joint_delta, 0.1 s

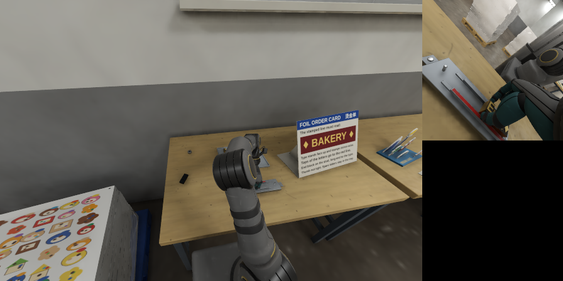R joints -26 37 -54 99 15 88 147, 371 -124 41, 9 1 -100, -100 2 -9, 10, tips 14 24 104, 13 55 105, 5 38 52. Torso joints 462. Base. Camera 24 143 626, 76 -14 -63, -18 -98 0

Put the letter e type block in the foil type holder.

R518539516461499539498490t501512497i502488496m500500501 B500500500
